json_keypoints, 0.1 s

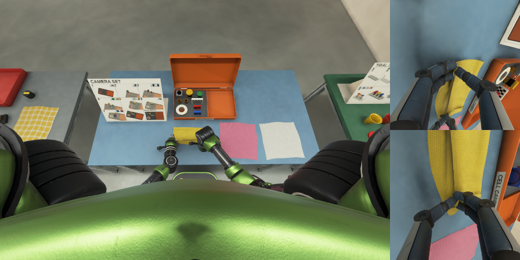R 380 -45 30, 50 4 -87, 87 6 50, 0, tips 0 -6 145, 12 5 145, -12 7 147. L 370 135 31, 50 0 -87, 86 13 50, 0, tips 0 7 145, 12 -5 146, -12 -7 146. Base. Head 0 69. Camera 87 1 953, 36 0 -93, 0 -100 0
{"right": {"points": [320.1, -49.6, 134.2, 370.9, -45.6, 25.1, 388.2, -44.3, 35.1], "thumb": [0.0, -6.1, 144.5], "index": [11.5, 5.0, 145.4], "middle": [-11.5, 7.0, 146.7]}, "left": {"points": [310.0, 134.8, 134.6, 378.8, 135.9, 35.8, 361.6, 133.3, 25.8], "thumb": [0.0, 7.2, 144.7], "index": [11.5, -5.5, 146.0], "middle": [-11.5, -6.8, 146.4]}, "base": [0.0, 0.0, 0.000], "head": [0.000, 1.199]}

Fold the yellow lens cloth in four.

{"right": {"points": [320.1, -49.7, 134.2, 366.8, -46.1, 22.8, 392.5, -44.1, 37.6], "thumb": [0.0, -15.1, 145.5], "index": [11.5, 12.3, 146.9], "middle": [-11.5, 13.0, 146.7]}, "left": {"points": [309.9, 135.4, 134.3, 382.6, 136.7, 37.7, 357.0, 132.9, 23.0], "thumb": [0.0, 13.6, 145.1], "index": [11.5, -13.5, 147.0], "middle": [-11.5, -12.3, 146.3]}, "base": [-0.1, 0.1, 0.000], "head": [0.000, 1.197]}
